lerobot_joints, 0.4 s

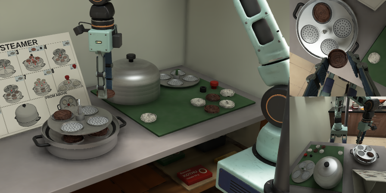R joints -13 25 25 86 -11 72 -5, 474 264 181, 0 0 -100, 69 -72 0, 53. Torso joints 212. Base. Camera -507 824 636, 75 -54 -40, -58 -81 0
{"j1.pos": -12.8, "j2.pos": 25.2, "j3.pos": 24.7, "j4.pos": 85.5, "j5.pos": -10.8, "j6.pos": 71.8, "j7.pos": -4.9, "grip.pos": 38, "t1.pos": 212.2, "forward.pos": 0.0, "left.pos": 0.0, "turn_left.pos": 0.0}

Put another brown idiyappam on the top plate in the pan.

{"j1.pos": -16.6, "j2.pos": 28.9, "j3.pos": 24.5, "j4.pos": 85.6, "j5.pos": -12.3, "j6.pos": 68.2, "j7.pos": -0.9, "grip.pos": 37, "t1.pos": 212.2, "forward.pos": -0.2, "left.pos": 0.0, "turn_left.pos": 0.0}
